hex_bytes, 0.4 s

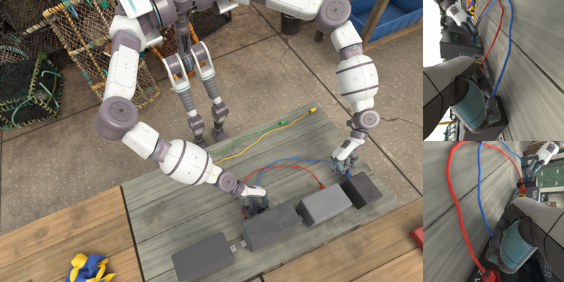R 75 1107 248, 17 73 -66, 91 14 39, 0, tips 27 49 131, 29 64 133, 9 55 80. L 472 1107 412, 24 73 -64, 92 4 38, 0, tips 25 -47 131, 28 -67 133, 9 -55 79. Base. Camera 1149, -10 87 48, 99 12 0

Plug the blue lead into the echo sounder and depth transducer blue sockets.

82A8037CF800800800FFF7F17908417F186184D8008068198288047D3800800800FEB8008008008008008008008008008068007FF
